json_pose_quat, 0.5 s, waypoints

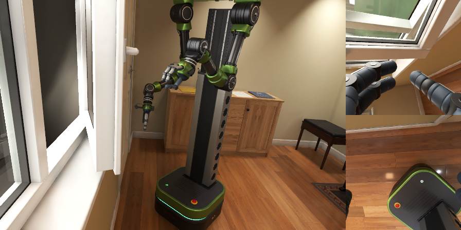R 353 -221 803, 8 0 -100, -69 -72 -6, 126, tips 0 -75 146, 12 74 147, -12 74 147. L 636 184 1192, 91 -3 -40, -41 -3 -91, 16, tips 0 17 145, 12 -17 146, -12 -17 146. Camera 1334 778 1360, -75 -58 -32, -64 76 10
{"right": {"position": [0.353, -0.221, 0.803], "rotation": [0.016, -0.927, 0.373, -0.038], "gripper": 0.126, "thumb": [0.000, -0.075, 0.146], "index": [0.012, 0.074, 0.147], "middle": [-0.012, 0.074, 0.147]}, "left": {"position": [0.636, 0.184, 1.192], "rotation": [0.371, -0.594, 0.591, -0.400], "gripper": 0.016, "thumb": [0.000, 0.017, 0.145], "index": [0.012, -0.017, 0.146], "middle": [-0.012, -0.017, 0.146]}}

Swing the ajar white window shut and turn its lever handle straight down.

{"right": {"rotation": [0.016, -0.927, 0.373, -0.039]}, "left": {"position": [0.706, 0.171, 1.304], "rotation": [0.458, -0.524, 0.537, -0.478], "gripper": 0.001, "thumb": [0.000, 0.009, 0.145], "index": [0.012, -0.008, 0.146], "middle": [-0.012, -0.008, 0.146]}}
